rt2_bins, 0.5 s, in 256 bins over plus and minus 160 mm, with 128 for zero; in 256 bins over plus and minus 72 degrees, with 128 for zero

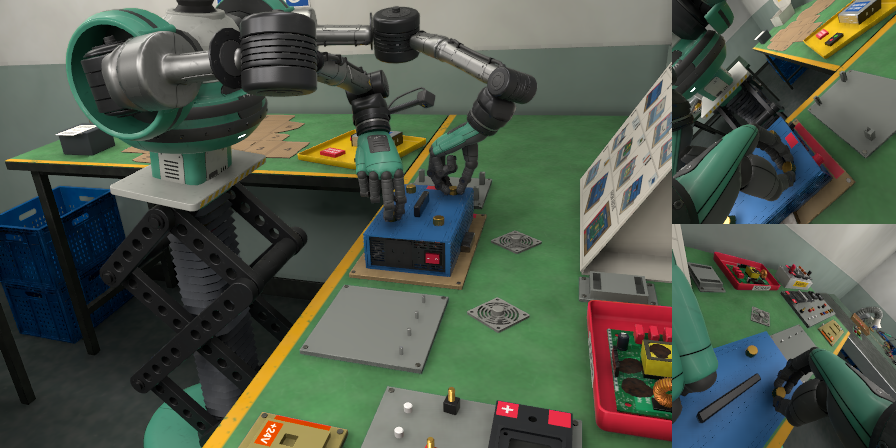R 403 -40 90, 1 0 -100, 44 -90 1, 9, tips 14 34 124, 24 57 124, 5 58 124, -10 43 56, -22 42 51. L 486 96 88, 0 0 -100, 99 -15 0, 9, tips 16 -35 124, 24 -60 125, 6 -58 125, -10 -42 56, -22 -42 51. Base. Camera 680 -938 492, -36 84 -41, 93 36 -8

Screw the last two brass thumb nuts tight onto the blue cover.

0 129 128 128 128 128 137 220 126 107 136 129 137 131 128 137 132 128 128 128 128 128 128 128 128 128 128 128 137 219 128 150 136 129 117 132 128 116 133 128 128 127 128 128 128 128 128 128
